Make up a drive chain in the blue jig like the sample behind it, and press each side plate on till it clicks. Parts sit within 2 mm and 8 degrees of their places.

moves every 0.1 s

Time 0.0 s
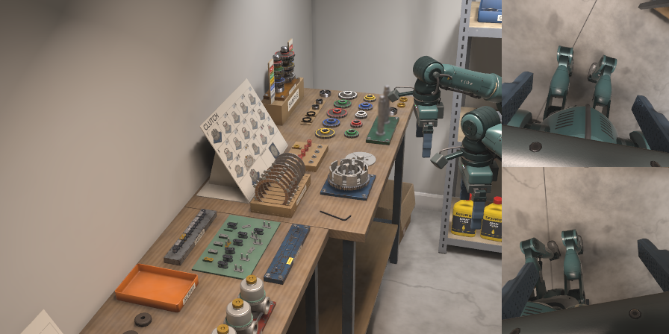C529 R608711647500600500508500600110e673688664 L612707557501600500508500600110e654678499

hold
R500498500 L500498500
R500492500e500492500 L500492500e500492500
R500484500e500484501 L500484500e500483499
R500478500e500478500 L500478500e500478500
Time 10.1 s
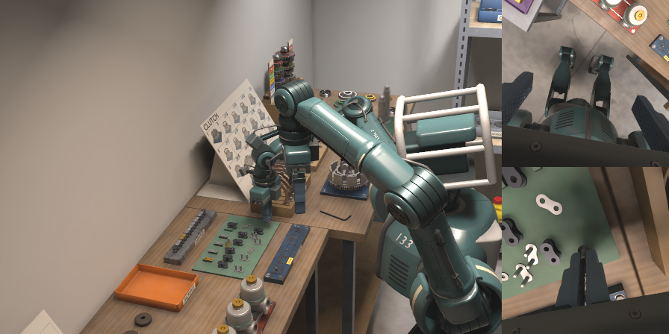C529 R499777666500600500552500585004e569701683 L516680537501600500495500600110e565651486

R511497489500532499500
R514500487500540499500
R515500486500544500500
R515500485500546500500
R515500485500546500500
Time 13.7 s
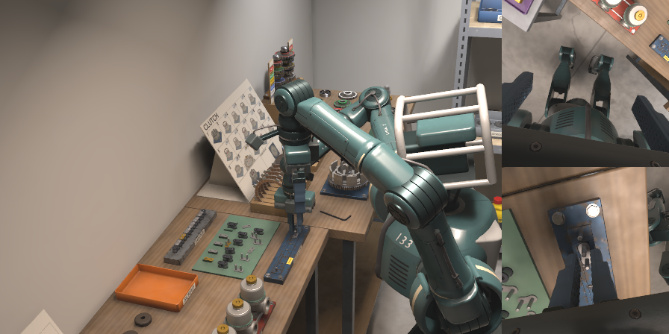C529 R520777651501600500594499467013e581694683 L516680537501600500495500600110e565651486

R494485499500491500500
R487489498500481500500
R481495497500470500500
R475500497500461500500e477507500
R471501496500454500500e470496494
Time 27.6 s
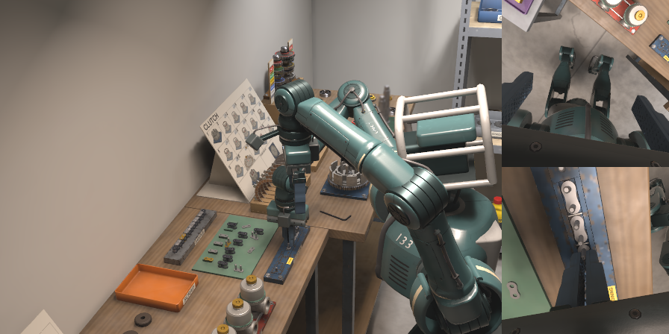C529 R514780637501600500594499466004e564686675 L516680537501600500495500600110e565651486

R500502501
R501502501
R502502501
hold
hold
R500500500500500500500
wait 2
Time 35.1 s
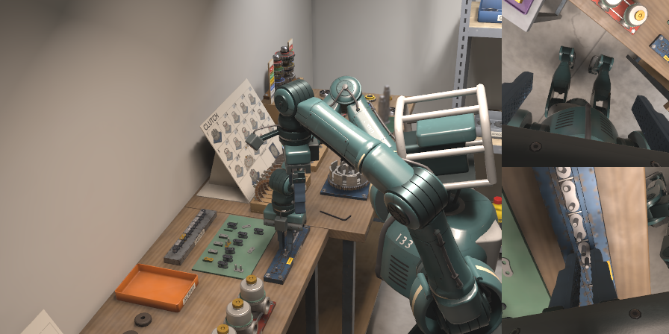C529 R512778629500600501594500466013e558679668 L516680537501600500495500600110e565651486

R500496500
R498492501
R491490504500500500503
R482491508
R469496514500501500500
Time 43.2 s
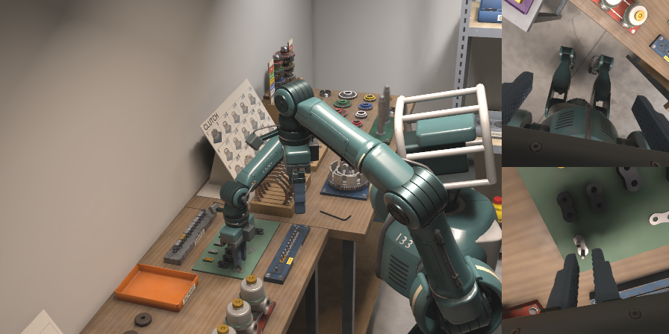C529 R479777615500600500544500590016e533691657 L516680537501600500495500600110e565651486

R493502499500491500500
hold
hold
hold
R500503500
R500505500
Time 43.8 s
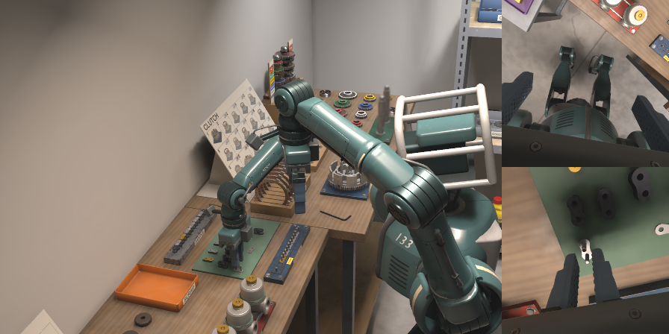C529 R477778615500600500540500592016e532692656 L516680537501600500495500600110e565651486

R501508500
R501510500
R500510500
R499507500
R500504500
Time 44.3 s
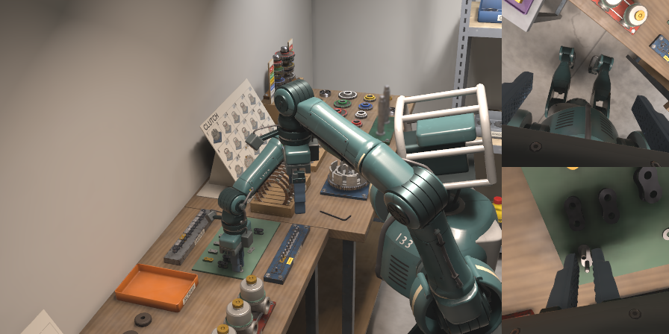C529 R477782615500600500540500592016e531694655 L516680537501600500495500600110e565651486

hold
hold
R500500500500500500484
hold
hold
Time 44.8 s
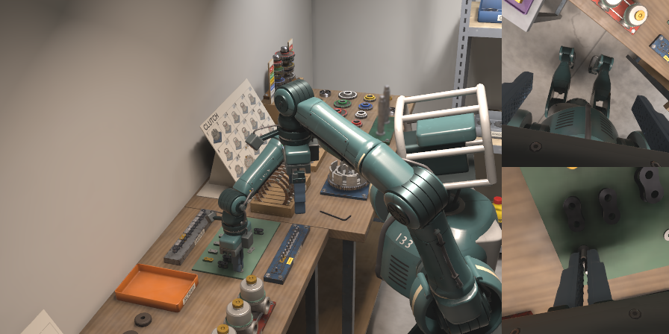C529 R478783615500600500540500592005e531694655 L516680537501600500495500600110e565651486

hold
hold
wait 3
R500494500
R500488500500501500500
R503486500500506500500
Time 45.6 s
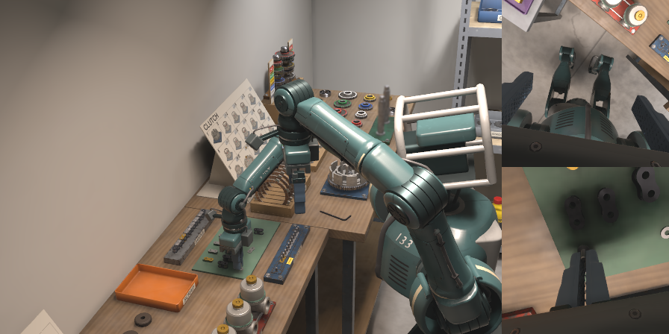C529 R478781615500600500540500592004e531693656 L516680537501600500495500600110e565651486

R507487501500513500500
R512492501500524500500e509493505
R516497501500533500500e510493506
R520500501500541500500
R523500501500546500500
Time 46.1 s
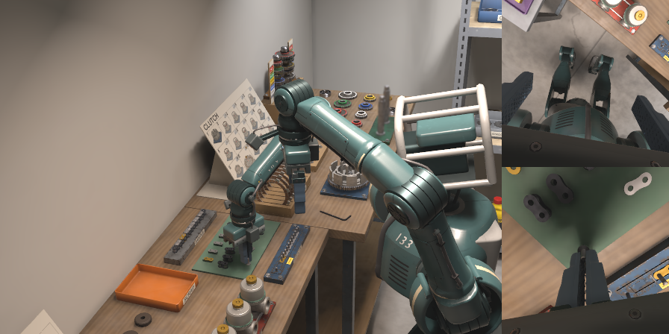C529 R485777616500600501579500561004e536688658 L516680537501600500495500600110e565651486

R524500501500548500500e513489504
R523500501500547499500e513496509
R521500502500544499500e512497509
R519500501500538500500
R514499500500528500500
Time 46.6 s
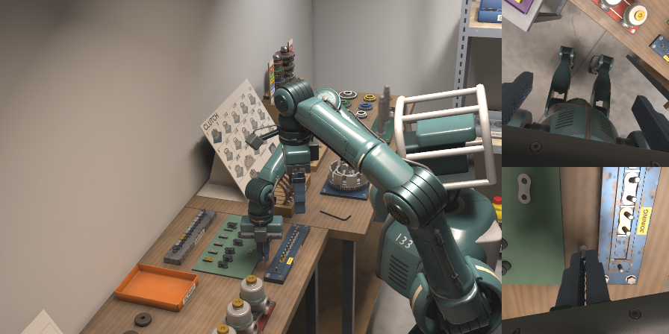C529 R496777617500600501599500489004e543684661 L516680538501600500495500600110e565651486

R509500500500519500500
hold
R501500500500503500500
hold
hold
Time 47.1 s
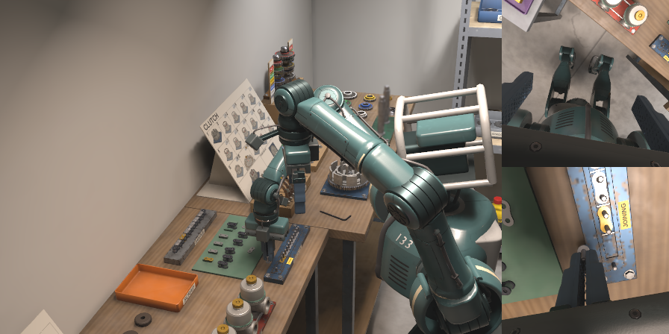C529 R499777617500600501594500466004e544682661 L516680537501600500495500600110e565651486

R503500499
R507500497
R512500495e504504506
R514501495e505508510
R512502495e503506507
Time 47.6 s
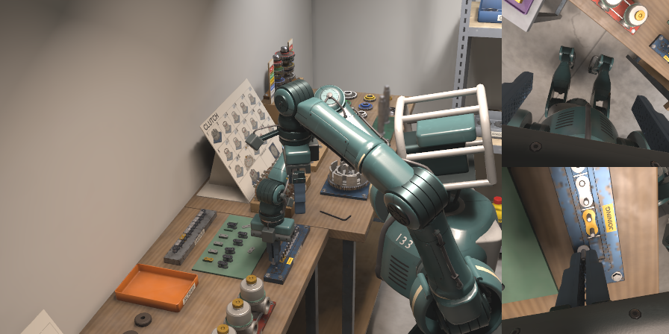C529 R504777615500600501594500466004e546683664 L516680537501600500495500600110e565651486

R509503496
R505504498
R502506500
R500506500
R500505500
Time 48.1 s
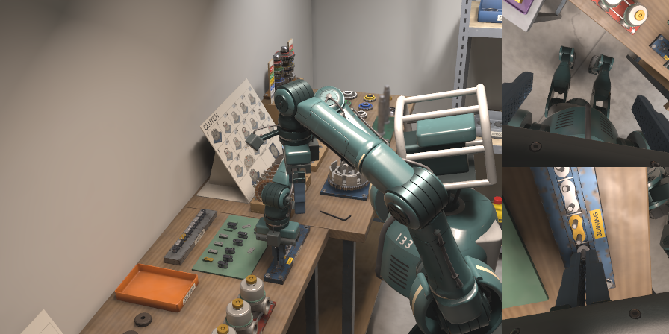C529 R506779614500600501594500466004e545684664 L516680537501600500495500600110e565651486

R500503500
R500503500
hold
hold
R500501500500500500510
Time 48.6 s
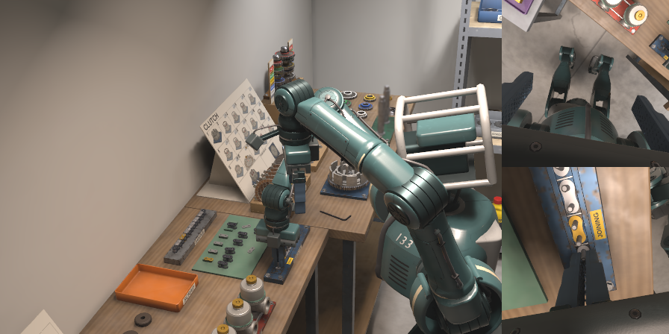C529 R506780614500600501594500466004e544685664 L516680537501600500495500600110e565651486

R500501500500500500509
hold
hold
R500498500
R500493500
R500487501500499500509
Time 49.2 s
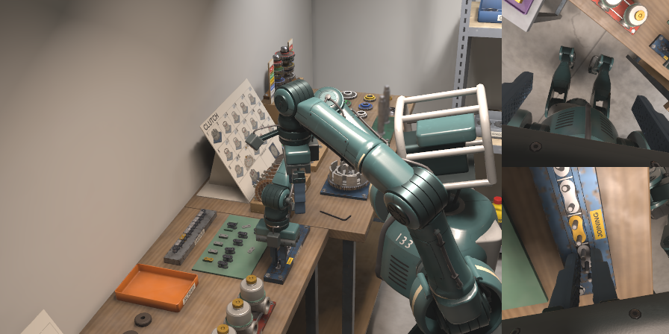C529 R506779614500600501594500466013e545684664 L516680537501600500495500600110e565651486

R498484506500493500500
R496485514500486500500
R492491525500475500500
R490498535500465500500
R488501543500457500500
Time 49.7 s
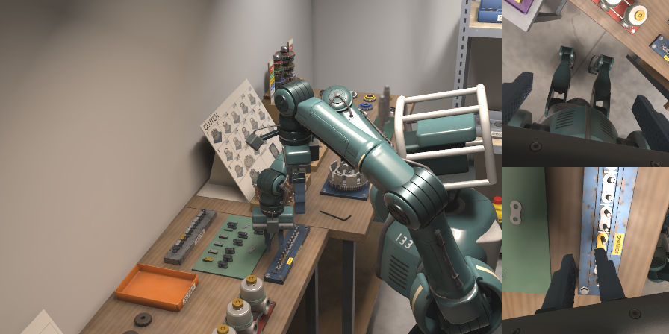C529 R503774624500600500600500501022e552688671 L516680537501600500495500600110e565651486

R487501547500453500500
R487503548501451500500
R487506547501451500500
R488508544501454500500
R488508540500458500500
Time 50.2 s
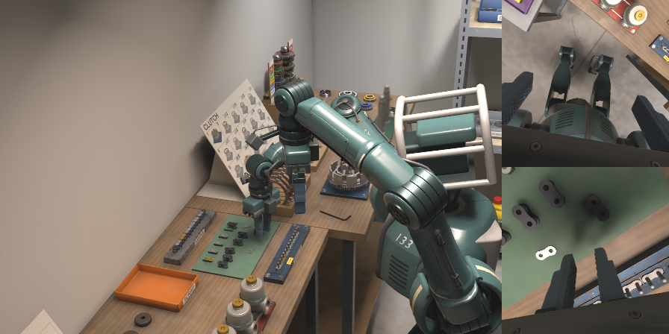C529 R495776649500600500563500578022e560699680 L516680537501600500495500600110e565651486

R491507531500467500500e503513505
R495506521501477500500
R497503511501488500500
hold
hold
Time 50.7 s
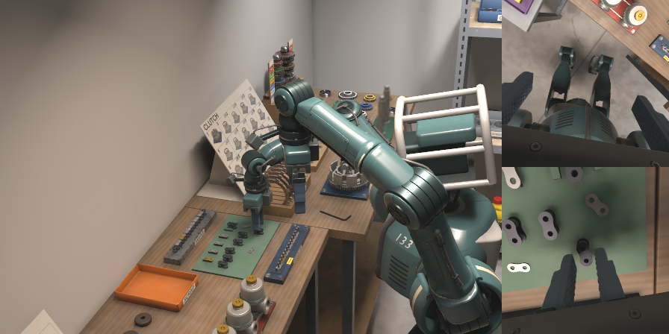C529 R492778659501600500531500595022e560702681 L516680537501600500495500600110e565651486

hold
R500502500500499501500
R500505500
R500508500
R500510500
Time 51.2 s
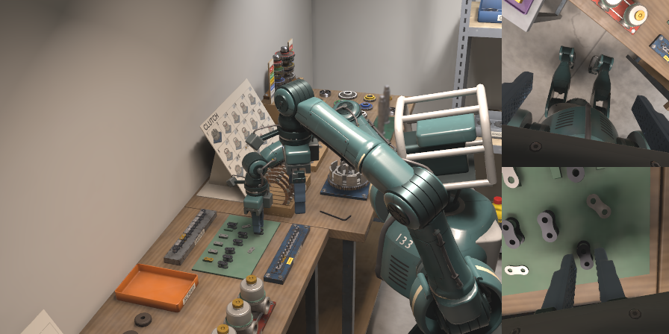C529 R492780659500600500530500595022e560703681 L516680537501600500495500600110e565651486

R500509500
R500507500
R500503500500499500500
hold
hold
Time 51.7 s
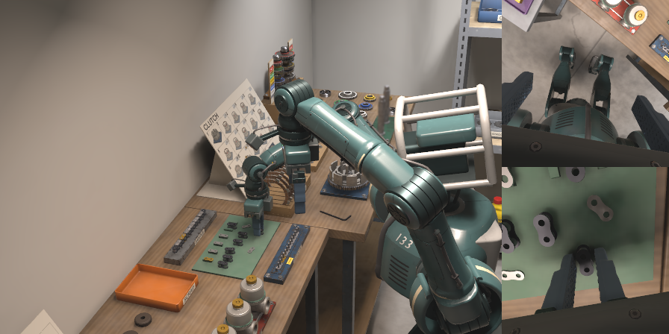C529 R492783659500600500529500596022e559703681 L516680537501600500495500600110e565651486

R500500500500500500478
hold
hold
hold
hold
hold
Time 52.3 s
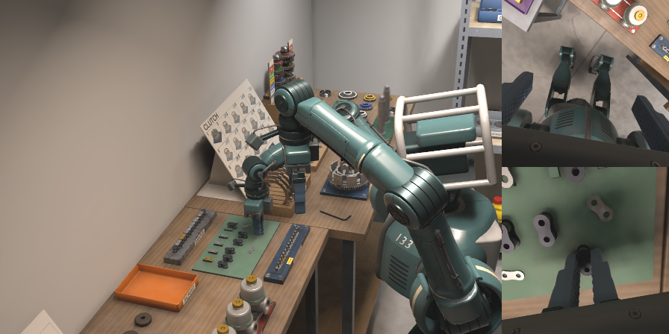C529 R492783659500600500529500596014e559703681 L516680537501600500495500600110e565651486

R500492500
R500483500500502500500
R503478499500507500500
R507480499500514500500
R512488499500525500500
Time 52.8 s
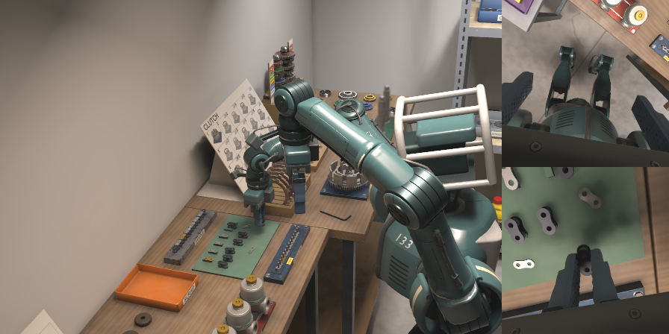C529 R494774659499600500544500590014e563702682 L516680537501600500495500600110e565651486

R517496499500535499500
R521500498500544499500e520515509
R523500497500550500500
R524500497500551500500
R524500498500551500500
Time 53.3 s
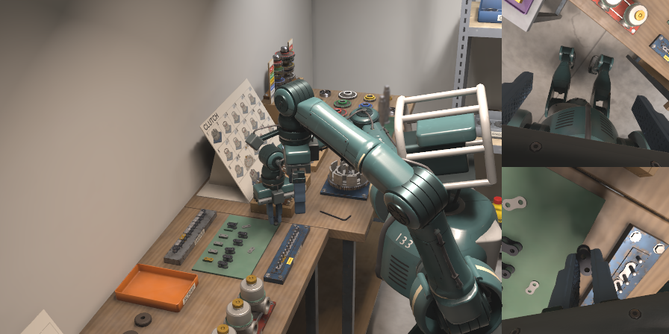C529 R506774658500600501597500525014e574711687 L516680537501600500495500600110e565651486

R522500498500547500500
R519500498500541500500
R514500498500531499500
R509500499500520499500
R505500500500510500500
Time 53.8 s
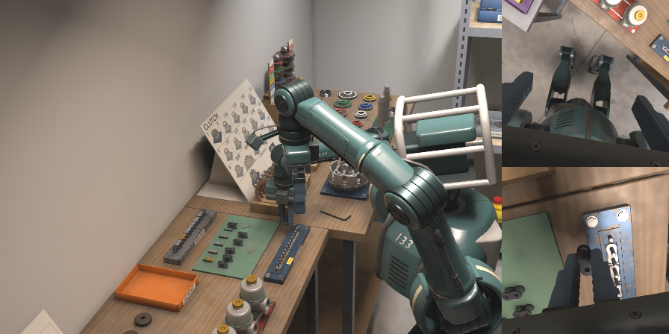C529 R514774658500600501594500467014e581728688 L516680537501600500495500600110e565651486

hold
hold
hold
R503500499
R507500497
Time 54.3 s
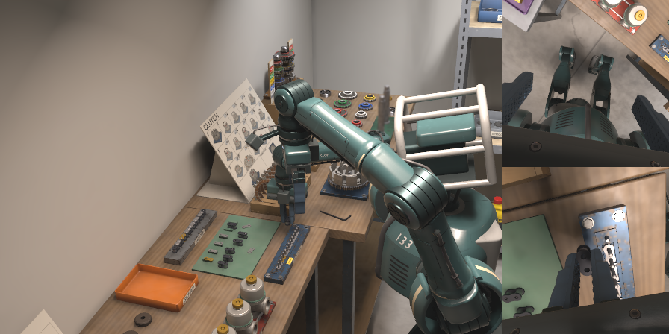C529 R515774657500600501594500466014e582731688 L516680537501600500495500600110e565651486

R511500495500499500500
R514500494
R513501495
R510502496500499499500
R505504498
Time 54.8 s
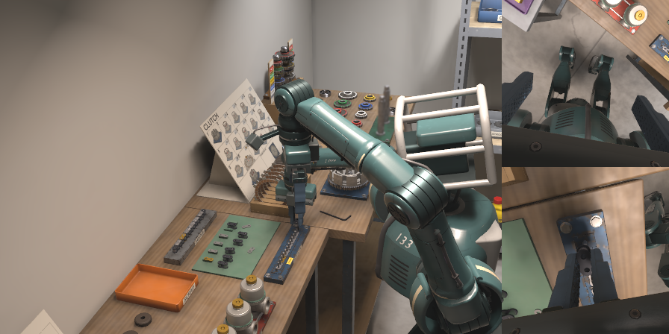C529 R521774655500600501595500467014e586740687 L516680537501600500495500600110e565651486

R501506500e502500500
R500507500e502499500
R500506500
R500505499
R500503500
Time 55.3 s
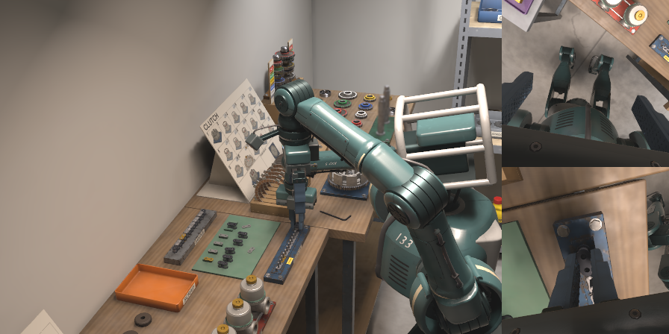C529 R521778655501600501595500468014e586740686 L516680537501600500495500600110e565650486

R500502500
hold
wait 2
R500501500
R500502500
R500503500
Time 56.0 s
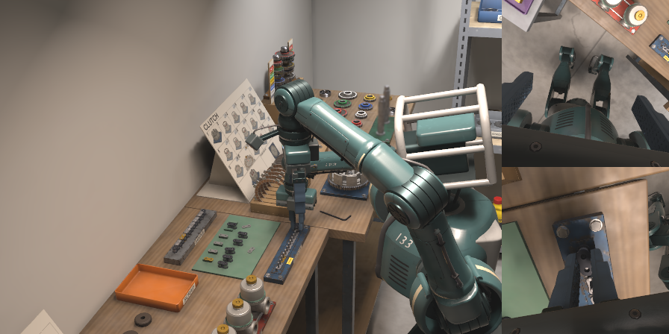C529 R521778655501600501595500468014e587741686 L516680537501600500495500600110e565650486

R500504500
R500504500
R500503500
R500502500
hold
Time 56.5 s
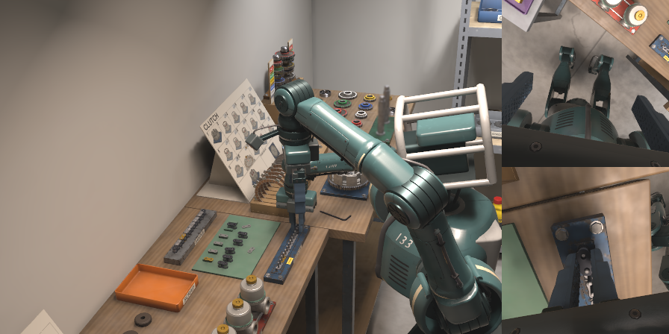C529 R521780655501600501595500468014e587741686 L516680537501600500495500600110e565650486

hold
R500500500500500500510
R500500500500500500506
hold
hold
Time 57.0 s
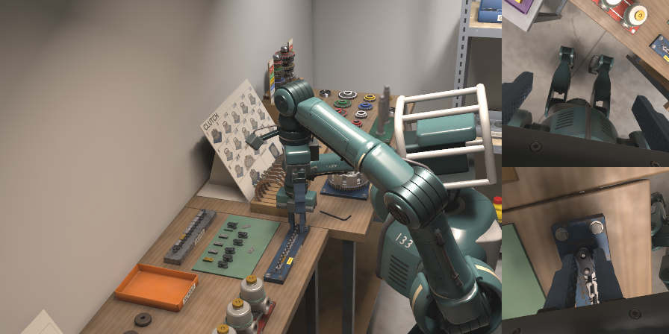C529 R521780655501600501595500468020e587741686 L516680537501600500495500600110e565650486

R500497500
R500490500
R496486500500497500503
R491485500500491500500
R482488501500481500500
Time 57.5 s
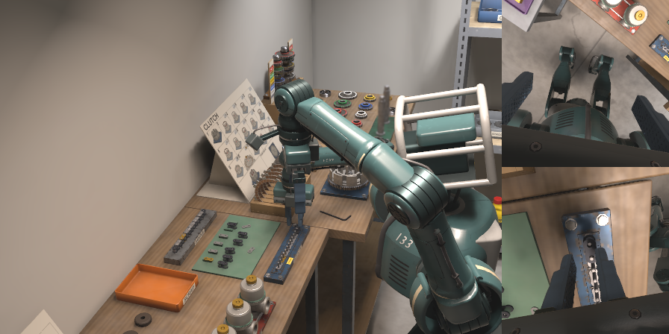C529 R518774655500600501597500477023e585737687 L516680537501600500495500600110e565650486

R473494501500471500500
R465499502500462500500e471428499
R460501503499457500500e464429490
R456503501499454500500
R454504502499452501500
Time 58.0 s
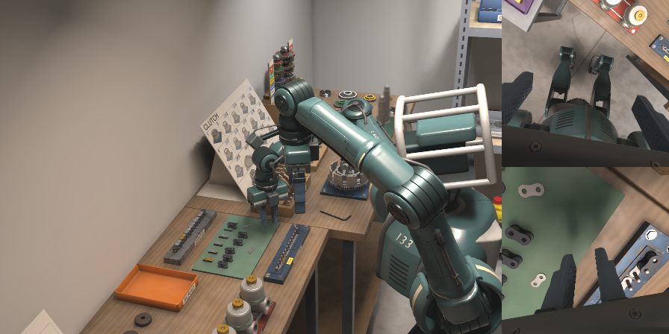C529 R498774655501600501587499550023e567703684 L516680537501600500495500600110e565650486

R456507501499452501500
R460509501500457501500
R467509501500465501500
R477506501500475501500
R487504501500485501500
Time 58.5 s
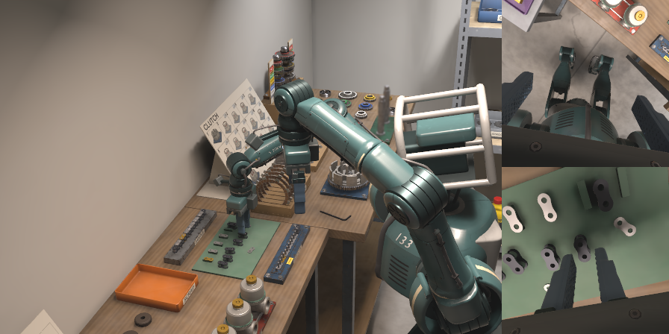C529 R480778655500600500539500592023e549698674 L516680537501600500495500600110e565650486

hold
R499501500500499500500
hold
hold
R500502500500499500500
R500505500
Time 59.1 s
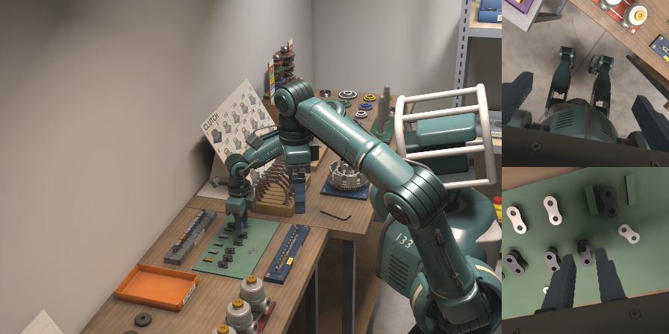C529 R480778655500600500536500593023e548698673 L516680537501600500495500600110e565650486

R500508500500498500500
R500510500
R500509500
R500507500
hold
